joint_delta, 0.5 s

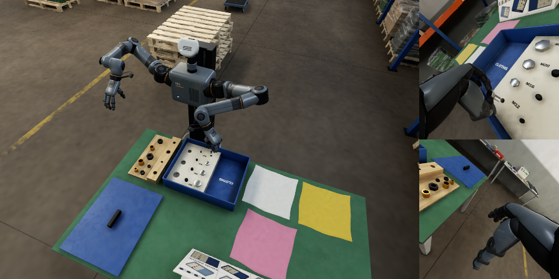R joints 80 129 -63 123 -71 63 -162, 429 -331 1060, 0 0 -100, 100 0 0, 96, tips 17 -13 122, 29 106 123, 6 107 125, -18 107 121. L joints 100 97 -95 142 76 -102 133, 456 318 954, 0 0 -100, -31 -95 0, 6, tips 17 -29 108, 25 -58 110, 6 -45 63, -14 -42 56. Torso joints 534. Base. Camera 1229 587 1985, -61 -23 -76, -38 92 3

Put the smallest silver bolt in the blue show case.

L511493453503475521516494t501498499i499508496m500500500r500500500 B500500500
